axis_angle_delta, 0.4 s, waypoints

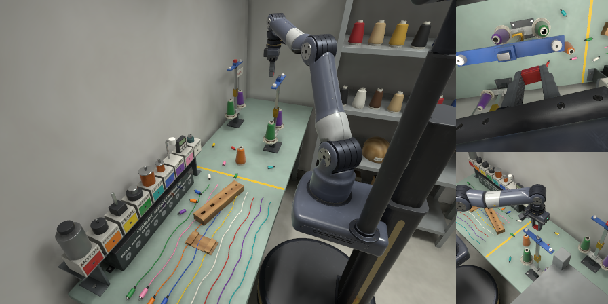R 418 -417 454, 0 0 -100, -14 99 0, 27. Base. Camera 125 785 830, 34 -75 -57, -92 -40 -2

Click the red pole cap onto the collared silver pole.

position: -1.5 -2.5 0.1; rotation: 0.01 0.01 -1.00 7.3; gripper: 0.0
base: 0.0 -0.1 0.0
